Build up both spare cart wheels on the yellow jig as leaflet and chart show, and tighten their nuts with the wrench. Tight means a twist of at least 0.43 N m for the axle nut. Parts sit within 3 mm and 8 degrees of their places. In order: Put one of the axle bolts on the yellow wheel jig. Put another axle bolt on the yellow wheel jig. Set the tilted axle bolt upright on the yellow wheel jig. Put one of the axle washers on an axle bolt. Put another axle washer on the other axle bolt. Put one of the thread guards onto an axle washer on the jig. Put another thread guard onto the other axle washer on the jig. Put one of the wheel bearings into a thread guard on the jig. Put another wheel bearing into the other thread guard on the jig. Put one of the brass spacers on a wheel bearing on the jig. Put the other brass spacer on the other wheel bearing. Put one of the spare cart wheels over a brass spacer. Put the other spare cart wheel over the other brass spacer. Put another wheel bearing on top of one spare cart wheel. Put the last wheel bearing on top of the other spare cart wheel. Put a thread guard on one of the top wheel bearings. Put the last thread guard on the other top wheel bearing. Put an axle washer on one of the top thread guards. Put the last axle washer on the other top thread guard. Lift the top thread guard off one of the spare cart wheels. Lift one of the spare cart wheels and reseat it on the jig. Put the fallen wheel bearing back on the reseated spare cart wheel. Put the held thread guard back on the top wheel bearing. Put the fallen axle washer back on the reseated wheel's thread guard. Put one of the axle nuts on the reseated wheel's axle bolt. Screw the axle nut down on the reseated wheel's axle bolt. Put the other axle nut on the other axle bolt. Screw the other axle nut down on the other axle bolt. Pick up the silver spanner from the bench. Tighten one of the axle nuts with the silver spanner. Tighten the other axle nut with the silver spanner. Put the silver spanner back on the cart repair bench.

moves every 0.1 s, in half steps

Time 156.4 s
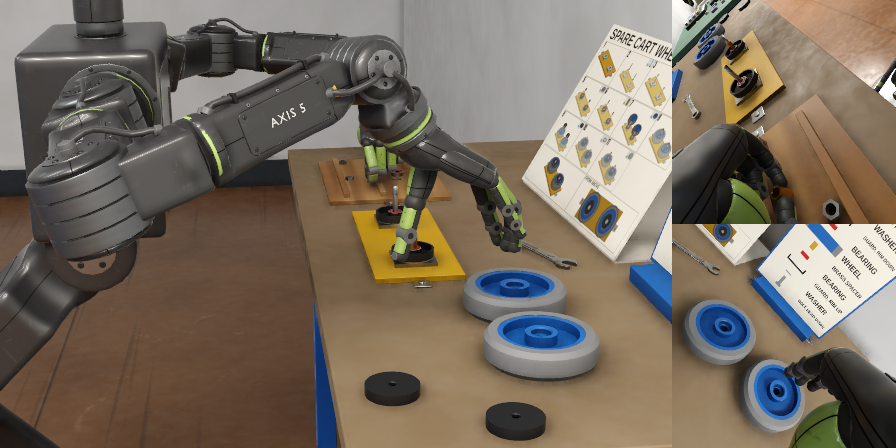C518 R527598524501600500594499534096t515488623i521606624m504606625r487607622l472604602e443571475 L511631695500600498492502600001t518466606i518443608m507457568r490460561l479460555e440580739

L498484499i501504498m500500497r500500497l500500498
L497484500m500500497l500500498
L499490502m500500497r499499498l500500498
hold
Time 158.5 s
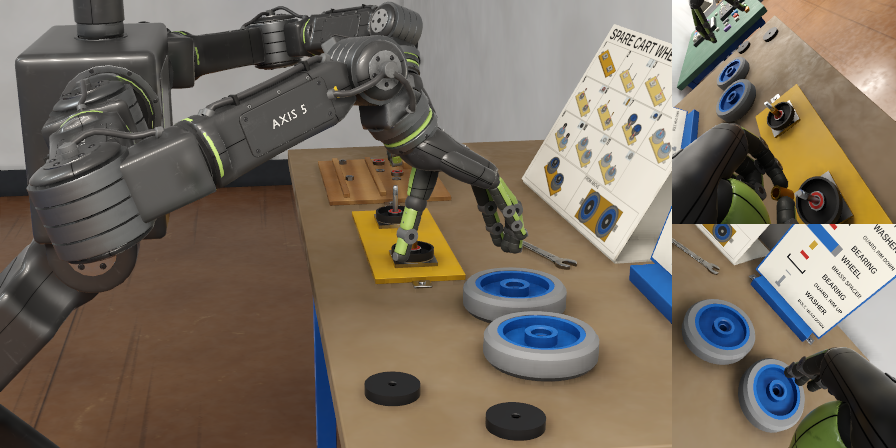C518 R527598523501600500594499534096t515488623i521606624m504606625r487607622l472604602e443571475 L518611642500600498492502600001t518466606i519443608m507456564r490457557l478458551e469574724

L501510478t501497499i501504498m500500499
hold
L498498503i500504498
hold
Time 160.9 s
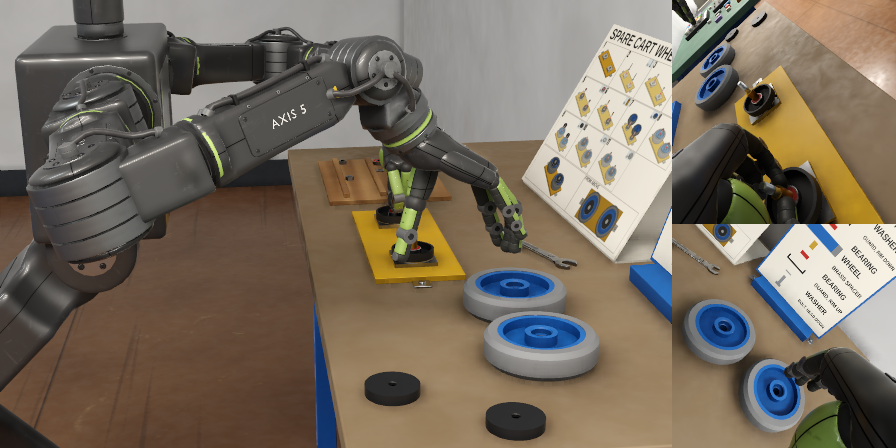C518 R527598524501600500594499534096t515488623i521606624m504606625r487607622l472604602e443571475 L518627640500600498492502600002t518466606i519443608m507456563r490457557l478458551e470582723

Rt500497499i500504498m500502499
Rt499489495i500513494m500508496r500505498l500502499
Rt499482489i500519488m500515490r500509495l499507495
Rt501481486i500519486m500515489r500518488l498515488
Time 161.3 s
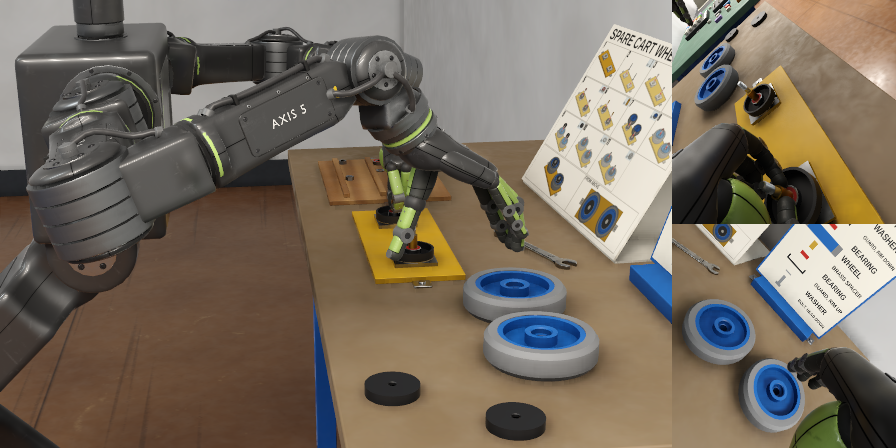C518 R527598524501600500594499534096t514477618i521617619m504614621r487611619l472607601e443571475 L518627640500600498492502600002t518466606i519443608m507455563r490457556l478458551e470582723

Rt502486488i500513488m500515488r500518486l498516485
Rt500493493m500510492
Rr500507494l500505494
Rl500504496
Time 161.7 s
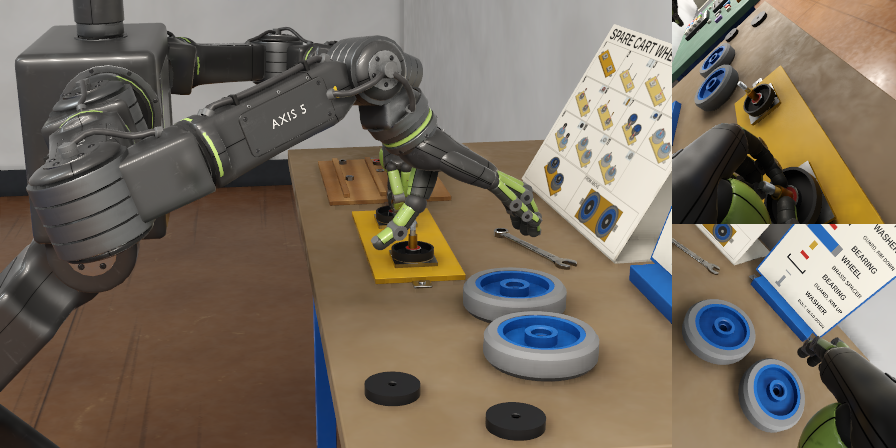C518 R527598524501600500594499534096t515464607i521630607m504630609r487629606l471620589e443571475 L518627641500600498492502600002t518466606i519443608m507455563r490457556l478458551e470582723

Rt500504504i500496504m500496504r500497503l500502498 Lt500496498i501505497
Rt500506504i500496503m500498501 Lt500498499i500502499
Rt500503503i500496503m500497503 Lt500501500i500499500
Rt500507504i500494503m500497501 Lt500504500i500497500
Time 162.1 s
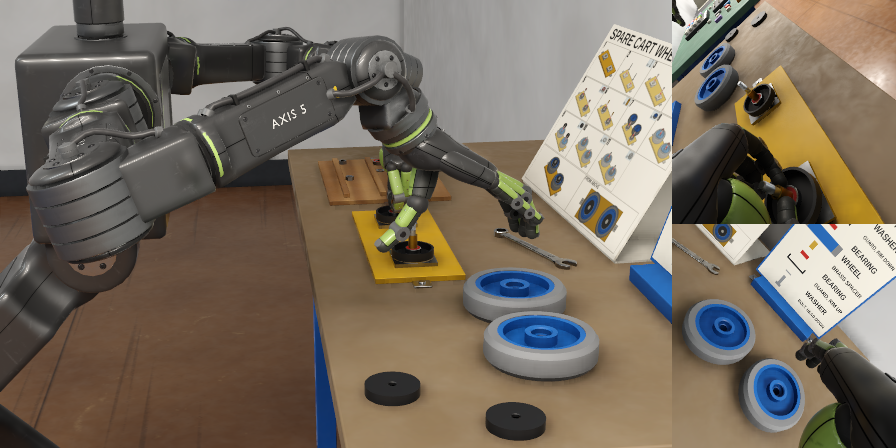C518 R527598524501600500594499534096t515468610i521626610m504627611r487627608l470622587e443571475 L518627641500600498492502600003t518466606i518443608m507455563r490457556l478458551e470582723

Rt501516509i500490505m500494502 Lt500506500i499495500
Rt501500500i500499500m500499500 Lt500506501i499492500m500501505r500500503l500501501
Rt500493497i500505498m500502500 Lt499502500i499495500m500501506r500501504l501502505
Lm500500506r500502507l500501504
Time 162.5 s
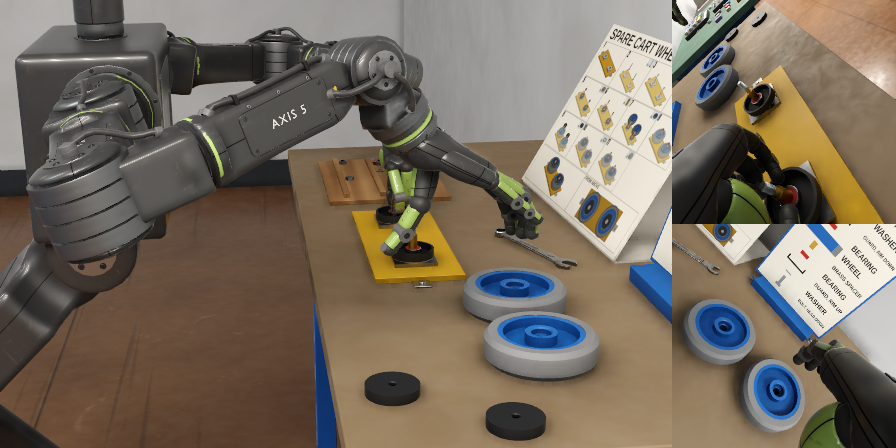C518 R527598524501600500594499534096t515472613i521623612m504625612r487626609l470622587e443571475 L518627641500600498492502600012t518473607i518435608m507456567r490458559l478460553e470582723

R502498501500498500500 L496494502m500500506r500501504l500501502
R523506502501492498500t500499499 L496470502t500499500m500501505r500499503l500500502
R549514505502484497500 L498442503m500500502r500500502e502472501
R572524507501476496500 L500420507500498500500m500500502r500501503e500462503
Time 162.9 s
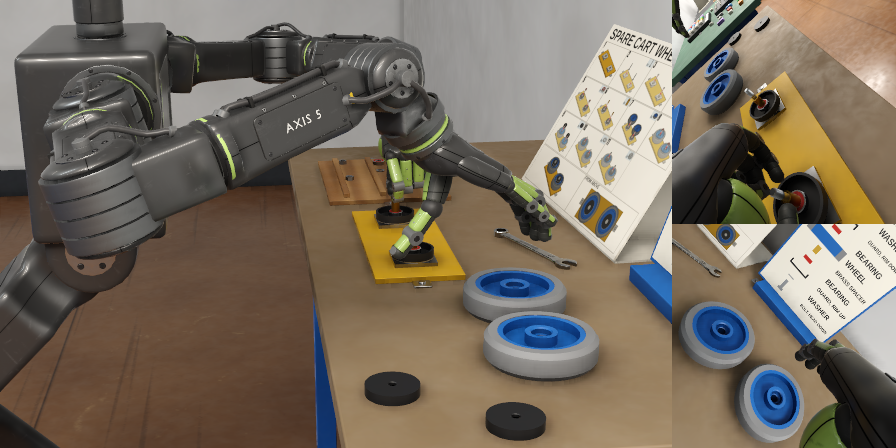C518 R532600524501600501592498540096t515468611i521626611m504626612r487626609l470622587e446570476 L517621641500600498492502600011t517472606i517435608m507456573r490459564l478460557e470580723

R585530507501472496500 L498408516500496500500l500500502e499456504
R576548505501474496500 L495418539502492501500
R559558505501480496500e547504518 L490432563500486500500
R535558504501488496500e527502510 L486456585500482500500l501500501
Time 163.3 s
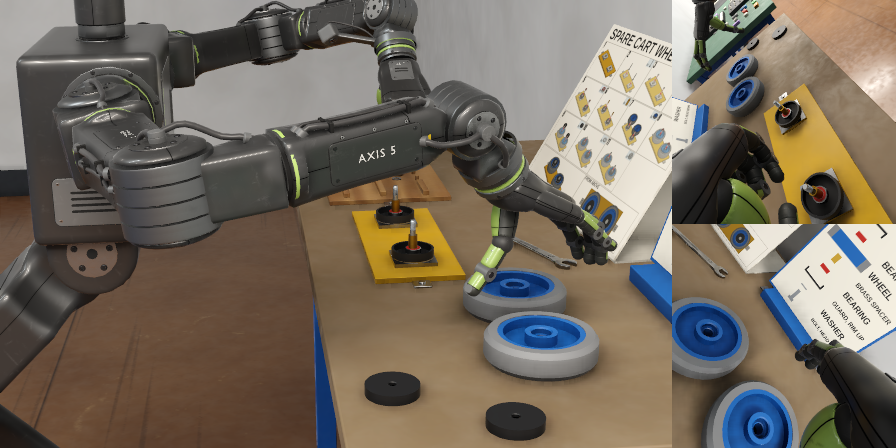C518 R549610525503600503583496556096t515468611i521626611m504626612r487626609l470622587e459570480 L517603649501600498485502599011t517471606i517435608m507456574r490460566l478460558e465572727

R513548502 L485484596502480501500
R502528501 L485496599502478501500
R499508502 L485498599500478500500l500501501
L487500600500478500500
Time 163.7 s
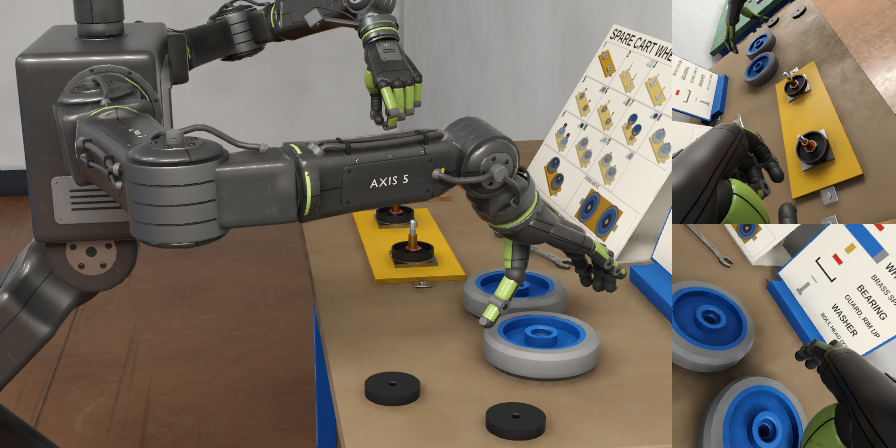C518 R552617525505600503581494558096t515468611i521626611m504626612r487626609l470622587e461571481 L514601670500600499470501595011t517471606i517435608m507456574r490460566l479461559e450572736

L488498599502478501500
L486498598502480501500
L486498598502480501500
L488498599502478501500
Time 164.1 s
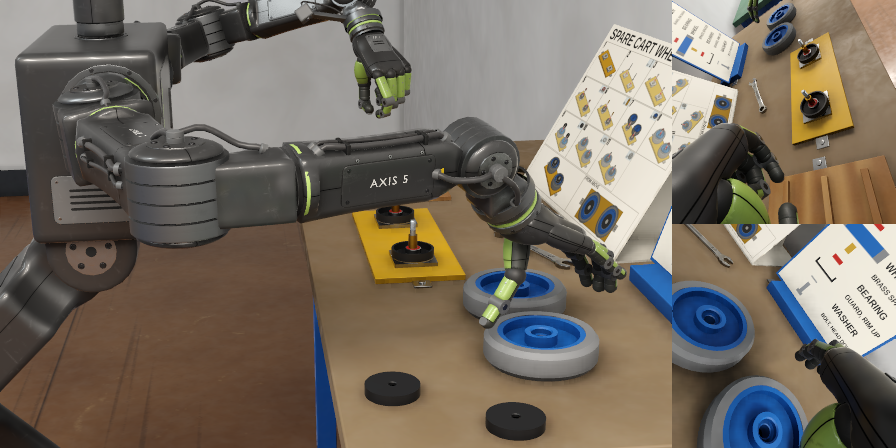C518 R552617525505600503581494558096t515468611i521626611m504626612r487626609l470622587e461571481 L512602692500600499455501589011t517471606i517435608m507456574r490460566l479461560e436573740

L487500593500478500500
L489500577500482500500
L492498557502488501500
L494498531503494500500
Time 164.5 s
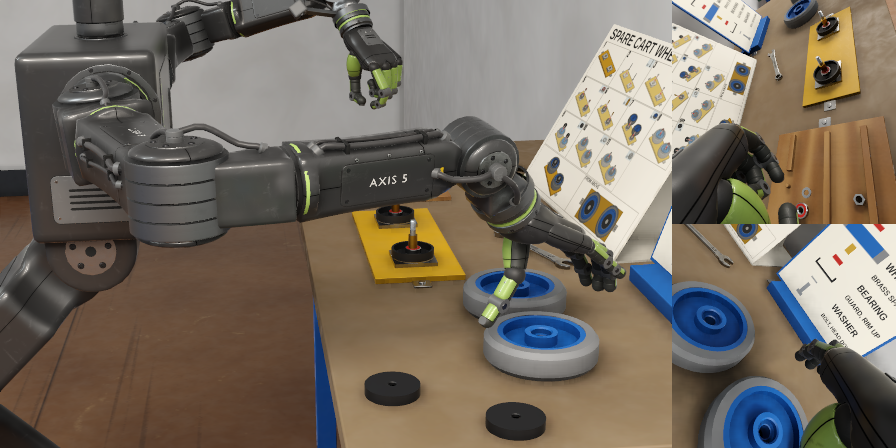C518 R552617525505600503581494558096t515468611i521626611m504626612r487626609l470622587e461571481 L510602709500600499443501582011t517471606i517435608m507456574r490460566l479461560e428573741

R498498499
hold
hold
hold
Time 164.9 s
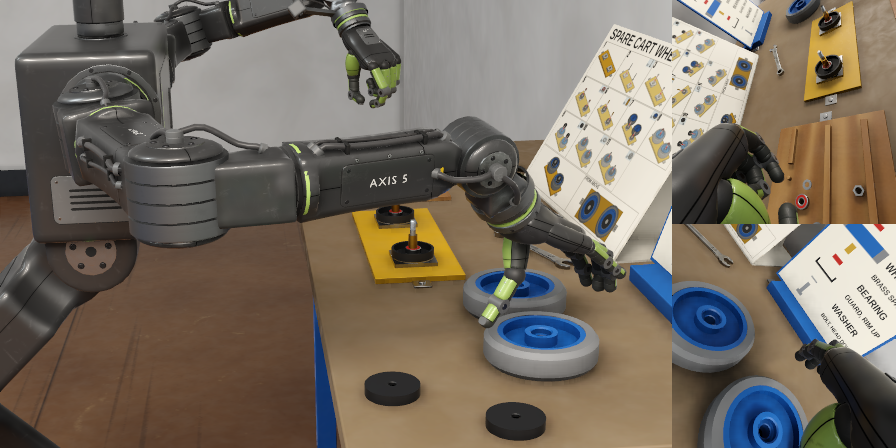C518 R552617525505600503582494558096t515468611i521626611m504626612r487626609l470622587e461571481 L510602710500600500442500582011t517471606i517435608m507456574r490460566l479461560e427573742

hold
L500496497
hold
hold
hold
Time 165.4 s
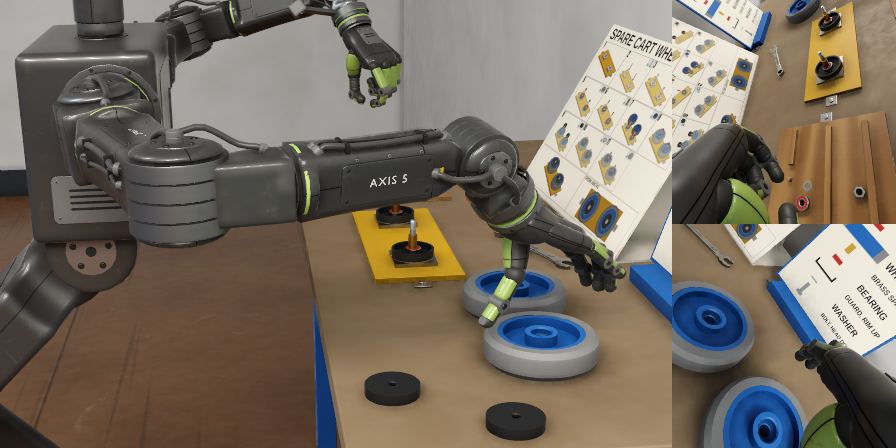C518 R552617525505600503582494558096t515468611i521626611m504626612r487626609l470622587e461571481 L510601710500600500442500582011t517471606i517435608m507456574r490460566l479461560e427573741

R498516499
R500532497
R500536497
R501532498501500498500
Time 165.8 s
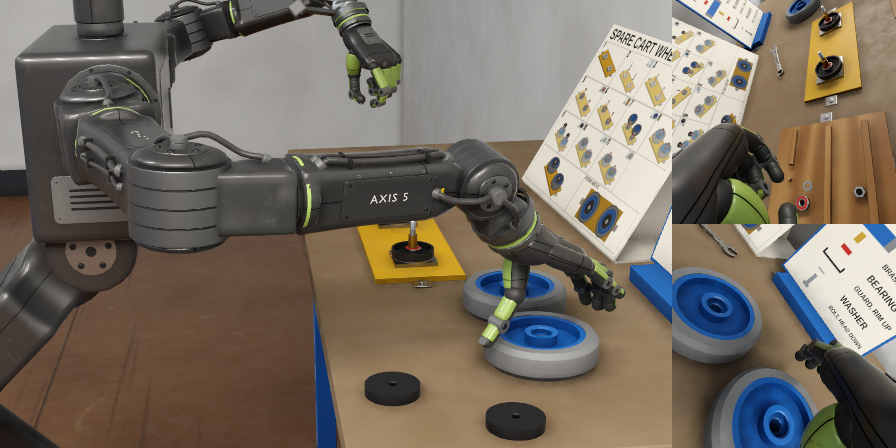C518 R552624525505600503582494558096t515468611i521626611m504626612r487626609l470622587e461572481 L510601710500600500442500582011t517471606i517435608m507456574r490460566l479461560e427573741

R500528500
R497522500
hold
R498500499
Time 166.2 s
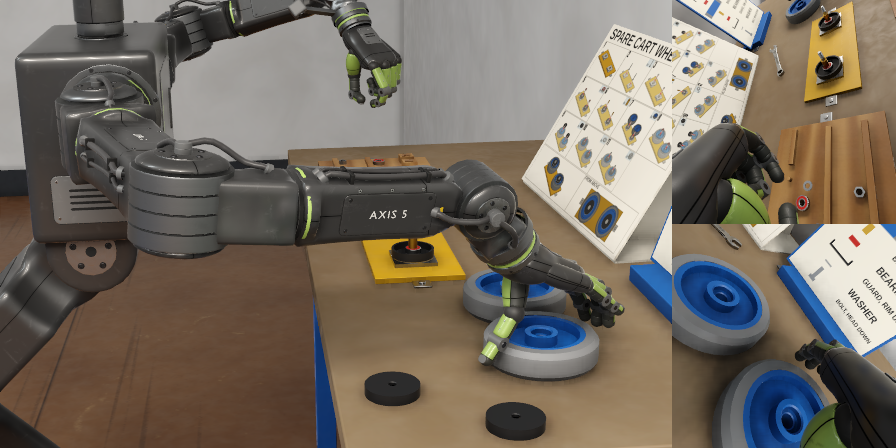C518 R552628525505600503582494558096t515468611i521626611m504626612r487626609l470622587e461574481 L510602710500600500442500582011t517471606i517435608m507456574r490460566l479461560e427573741

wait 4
Rt500505504i500494505m500495504r500494504l501495505
hold
Rt499500500i500493505m500495504r500495504l501496504
Rt500498499i500492505m500495504r500496503l501497503
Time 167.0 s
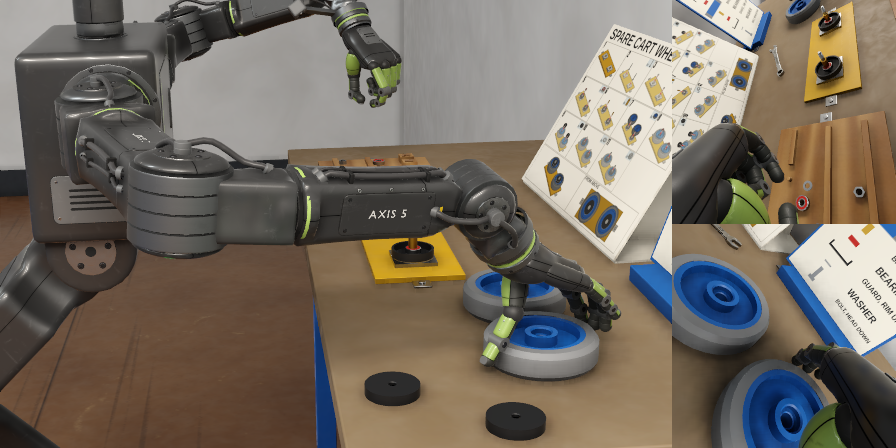C518 R552627525505600503582494557096t515470613i521619616m504621616r487621613l471617592e461574481 L510601710500600500442500582011t517471606i517435608m507456574r490460566l479461560e427573741

R500500500t500498498i500493504m500495503r500496503l500497503 L498500499
Ri500494504m500495504r500495503l500496504
Ri500499500m500495503r500496503l500495504
Rm500495503r500496503l500495504
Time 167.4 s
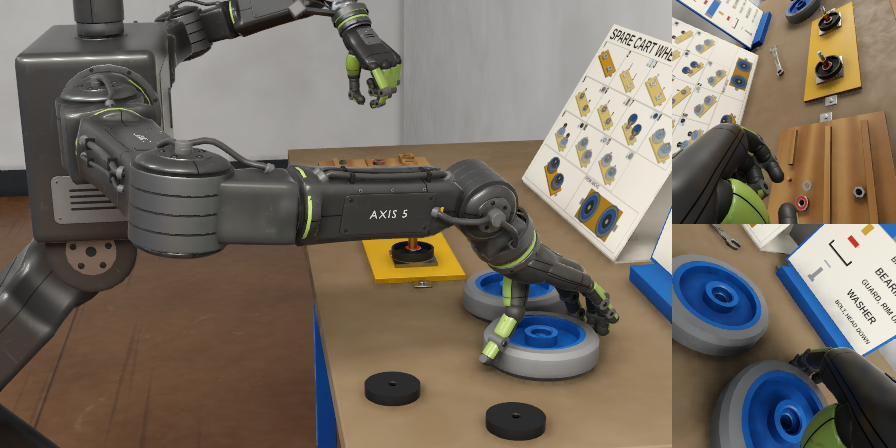C518 R552627525506600503582493558096t515468611i521615620m504615621r488615616l472612596e461574481 L510602710500600500442500582011t517471606i517435608m507456574r490460566l479461560e427573742

Rm500494503r500496503l500496503
Rm500498501r500495503l500496503
Rt500507505i500495502r500496502l500497502
Rt500515509i500490504m500496500
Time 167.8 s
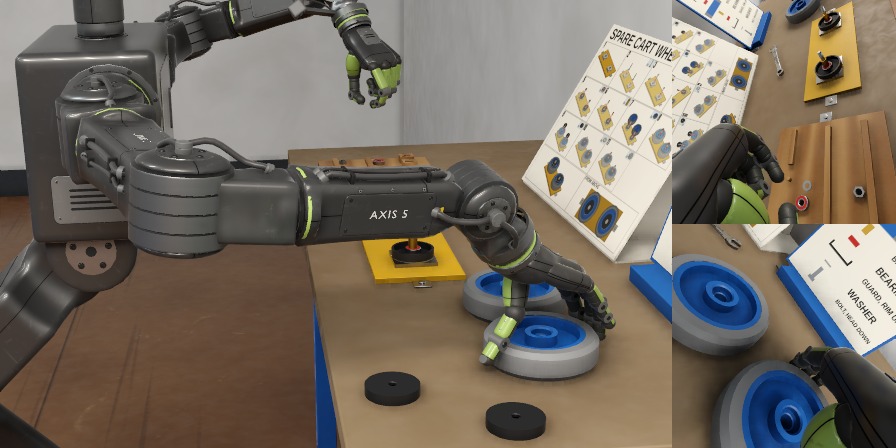C518 R552628525505600503582494558096t515469612i521614619m504613622r488610620l472607600e461574481 L510602710500600500442500582011t517471606i517435608m507456574r490460566l479461560e427573742

Rt500520510i500487505m500492501
Rt500515506i500487504m500492501
Rt500518506i499481507m500487504r500495501l500496502
Ri499480507m500486504
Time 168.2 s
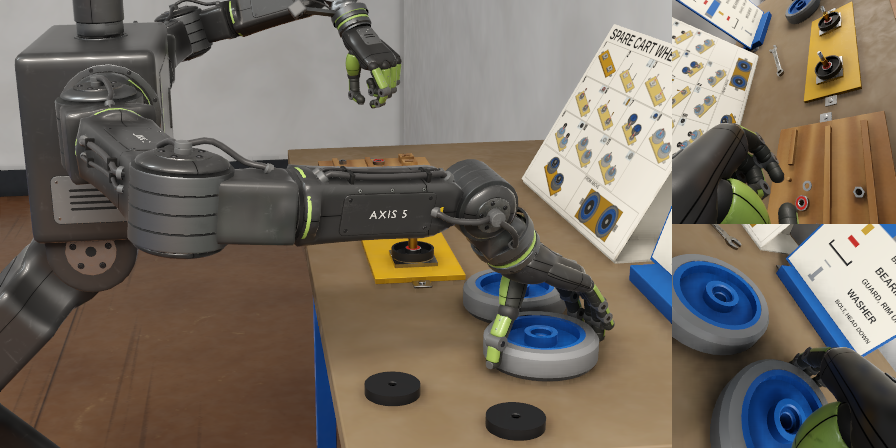C518 R552627525505600503582494558096t516478618i521613620m504612622r488608620l472605601e461574481 L510602710500600500442500582011t517471606i517435608m507456574r490460566l479461560e427573742

Ri499479507m500485504r500498501l500497502
Rt497515504i500478506r500494502
hold
R499498502
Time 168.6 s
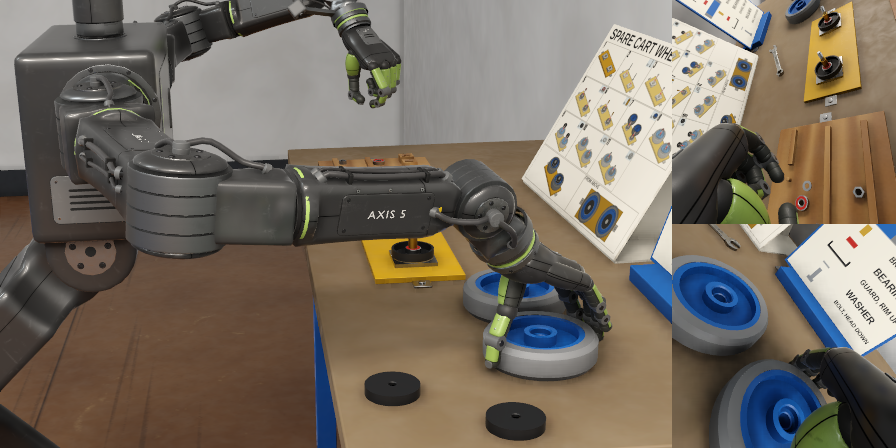C518 R552627525506600504582493557096t517478618i521613620m504612624r487607621l472603603e461574481 L510602710500600500442500582011t517471606i517435608m507456574r490460566l479461560e427573742

R499490502t495514504r501495501
R500482500
R500476500t495513503i500478506
R499478502
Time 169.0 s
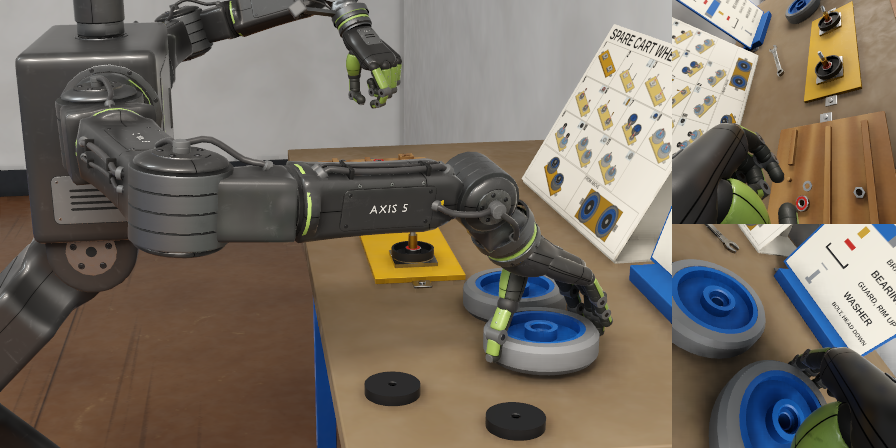C518 R552625525505600503582494558096t516477618i521613620m504611624r487607621l472602603e461573481 L510602710500600500442500582011t517471606i517435608m507456574r490460566l479461560e427573742

R497486500t495512503r501494502
hold
hold
hold
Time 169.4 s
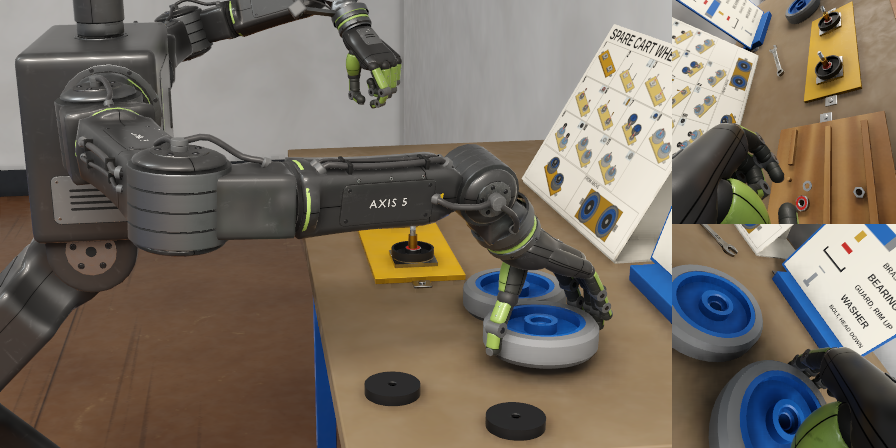C518 R552624525505600503582494558096t516477618i521613621m504611624r488607622l472602603e461573481 L510602710500600500442500582011t517471606i517435608m507456574r490460566l479461560e427573742

R498464503
R496432509
R488412526t495512503i499477506m501486502
R479414547500498500500e505478504
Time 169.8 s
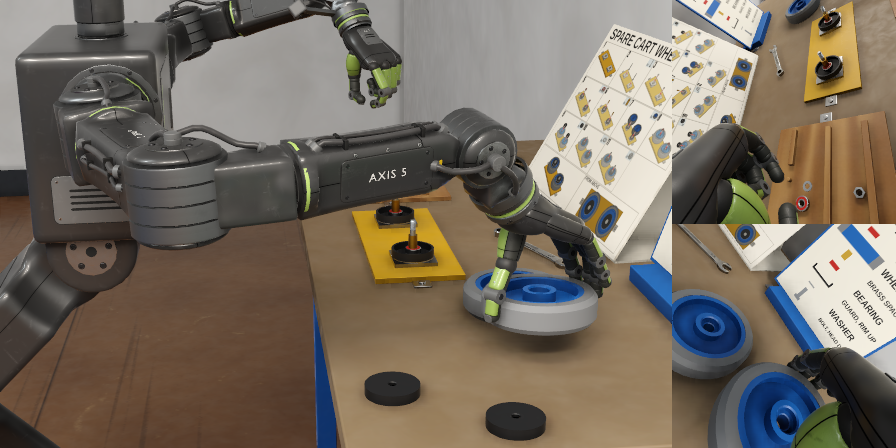C518 R551612527505600503582494558096t516477618i522612621m504611624r488606622l472602603e461571481 L510602710500600500442500582011t517471606i517435608m507456574r490460566l479461560e427573742

R471432571e512478507
R463456589500498500500e514482508
R461478598e520488510
R460492600500498500500e526486515
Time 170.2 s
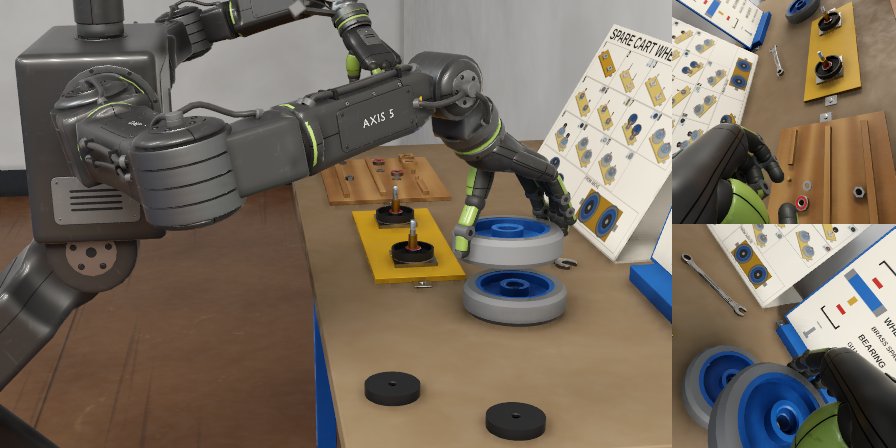C518 R543602546505600503581494559096t515477618i522611621m504611624r488606622l472602603e464567482 L510602710500600500442500582011t517471606i517435608m507456574r490460566l479461560e427573742

R458498601502496501500
R458496601503496500500
R458496601
R458496599503498500500
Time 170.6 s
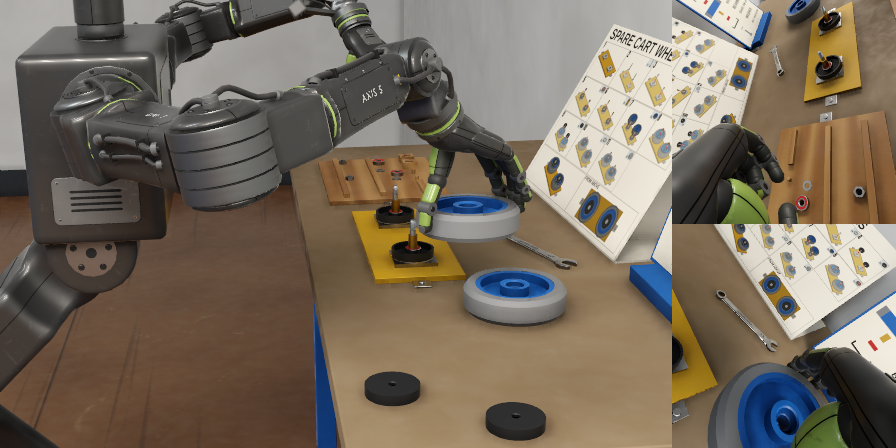C518 R533603571505600504579493561096t515477618i522611621m504611624r488606622l472602603e475563489 L510602710500600500442500582011t517471606i517435608m507456574r490460566l479461560e427573741

R457496600t497512504m500486502r501493502e553478543
R460498600500498500500e559474552
R460498600500496500500e561478559
R461500595e559480565
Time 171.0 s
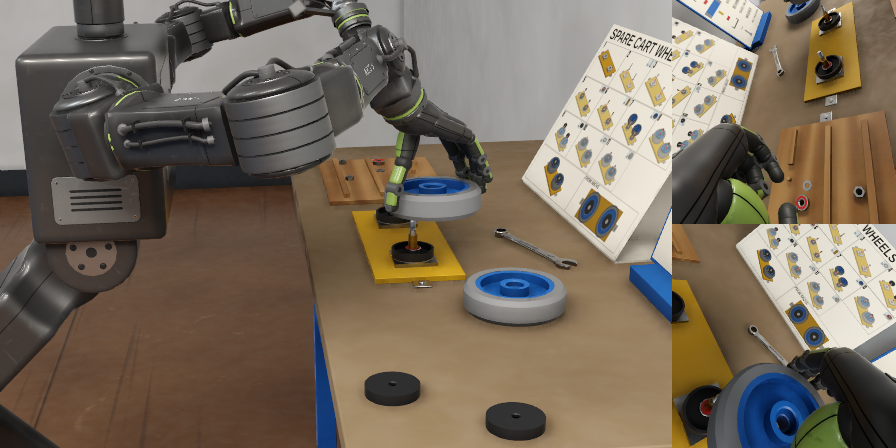C518 R526603590505600504578494562096t515476617i521611621m504610624r488606622l472602603e485559498 L510602710500600500442500582011t517471606i517435608m507456574r490460566l479461560e427573741

R468516569503498500500e541490549
R481532538e526508529
R489524514
hold
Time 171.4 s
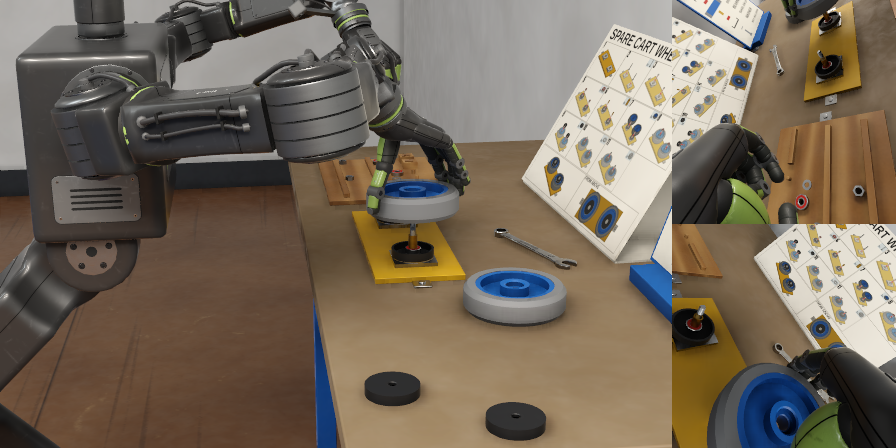C518 R521608601505600505578493563096t515476618i521611621m504610624r488606622l472602603e491559506 L510602710500600500442500582011t517471606i517435608m507456574r490460566l479461560e427573742

hold
hold
hold
hold
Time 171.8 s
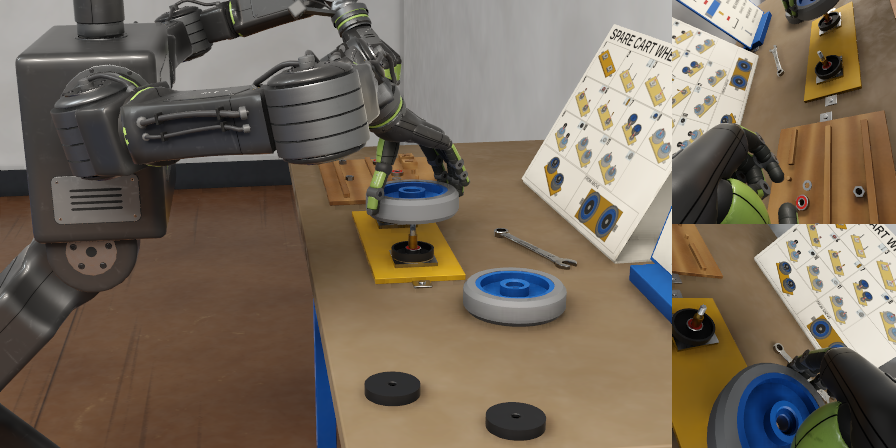C518 R521608601505600505577493563096t515476618i521611621m504610624r488606622l472602603e491559506 L510602710500600500442500582011t517471606i517435608m507456574r490460566l479461560e427573742

R501498496
hold
hold
hold
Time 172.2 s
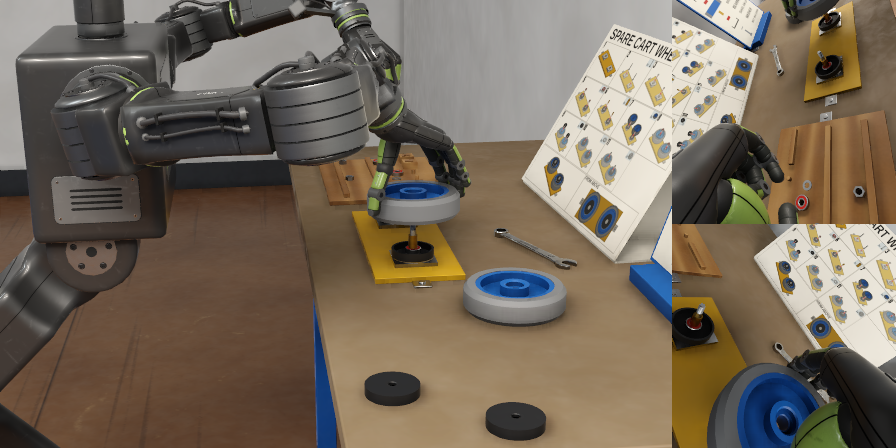C518 R522608601505600505577493563096t515476618i521611621m504610624r488606622l472602603e491560506 L510602710500600500442500582011t517471606i517435608m507456574r490460566l479461560e427573742

R500510497503500502500
R500522497508500503500
R500526497
R498522499
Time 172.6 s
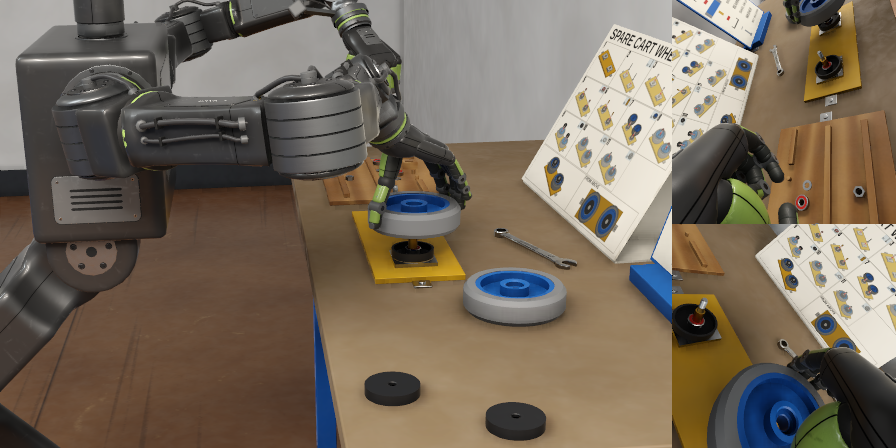C518 R522613601504600508578492563096t515476618i521611621m504610624r488606622l472602603e491563505 L510602710500600500442500582011t517471606i517435608m507456574r490460566l479461560e427573742

R498520499
R498518499
R497510498t498513504i499478506r501495501
R497502498
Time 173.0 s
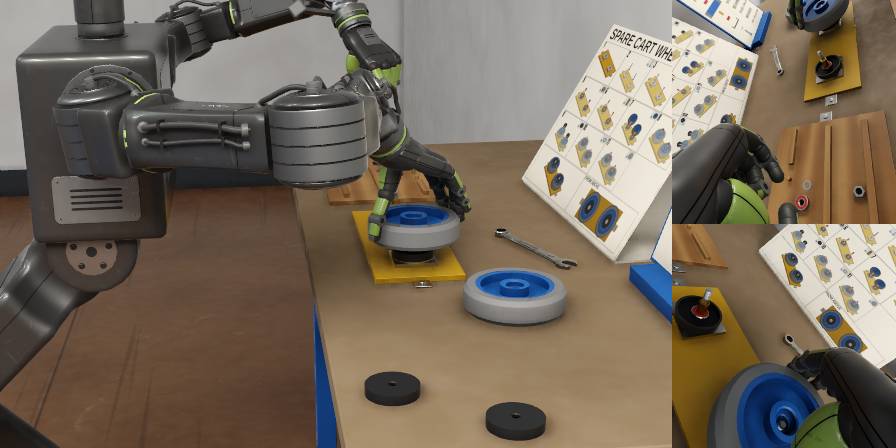C518 R522617601504600508578492563096t516476618i521611622m504610625r488606622l472602603e491566505 L510602710500600500442500582011t517471606i517435608m507456574r490460566l479461560e427573742

hold
hold
R500500497
R500502497
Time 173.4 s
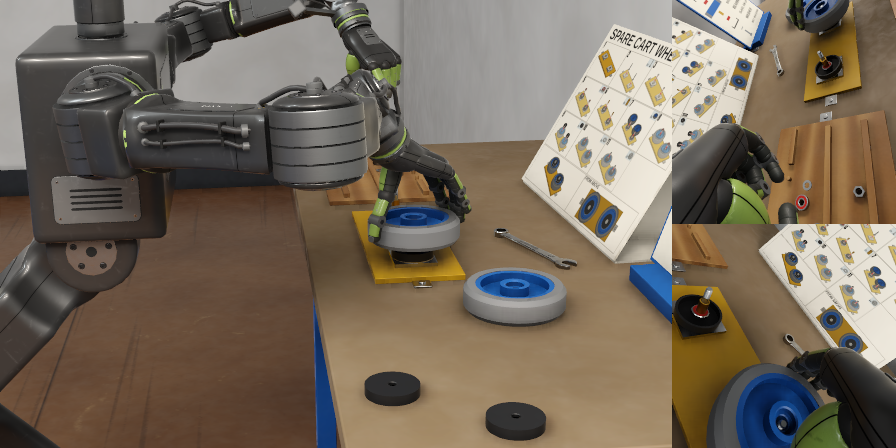C518 R522618601504600508578492563096t516476618i521611622m504610625r488605622l472602603e491566505 L510602710500600500442500582011t517471606i517435608m507456574r490460566l479461560e427573742

R500504497
R500504497
R498504499
hold
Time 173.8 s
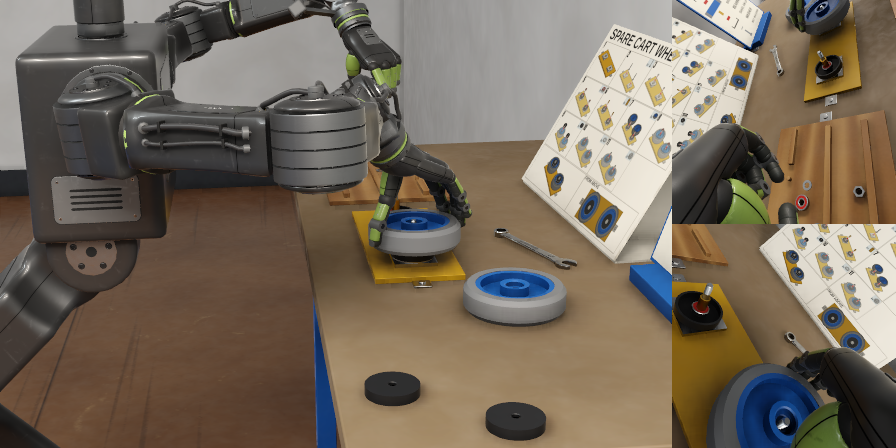C518 R522619601504600508578492563096t516476618i521611622m504610625r488605622l472602603e492567505 L510602710500600500442500582011t517471606i517435608m507456574r490460566l479461560e427573742

hold
hold
hold
R500504497
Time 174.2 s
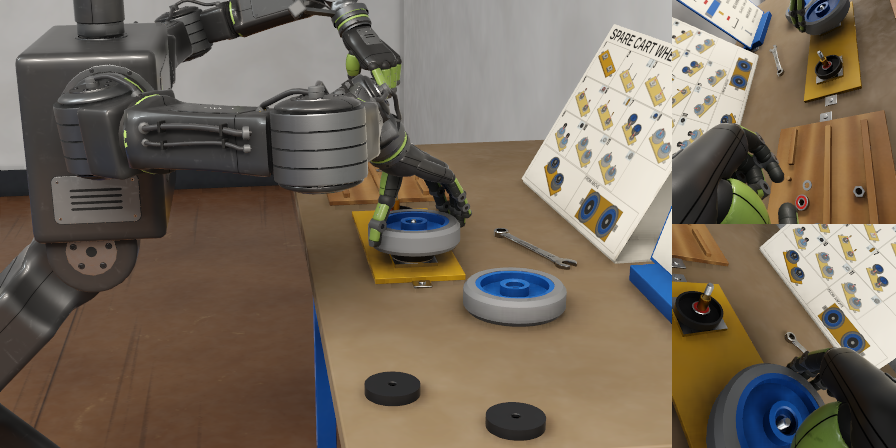C518 R522619601504600508578492563096t516476618i521611622m504610625r488605622l472602603e492567505 L510602710500600500442500582011t517471606i517435608m507456574r490460566l479461560e427573742

R500510497
R498514496
R497512498t496514503m501487501
hold
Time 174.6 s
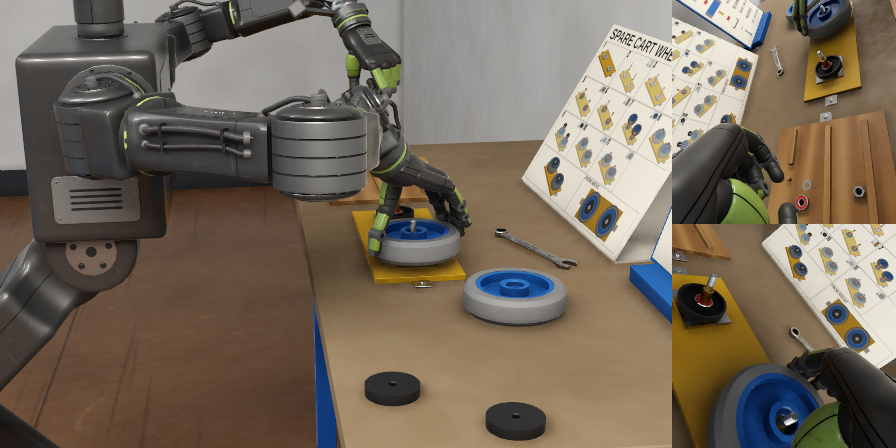C518 R522622601504600508578492562096t516477617i521611622m504610624r488605622l472602603e492569505 L510602710500600500442500582011t517471606i517435608m507456574r490460566l479461560e427573742

hold
R498498499
hold
R498500499t497511505i499483505m501490502r501496501
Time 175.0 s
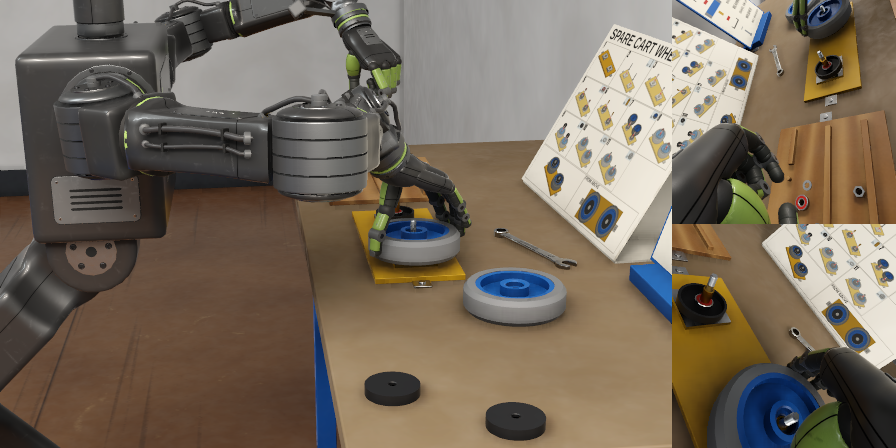C518 R522622601504600508578492562096t516477617i522611622m504610624r488606622l472602603e492569505 L510602710500600500442500582011t517471606i517435608m507456574r490460566l479461560e427573742

Rt498503502i500494502m500497501r500499500
Rt499500499i500501499m500501499r500501499l500501499
Rt503499499i500504498m500503498r500504498l500503498
Rt502497497i500505497m500505497r500505497l500506496
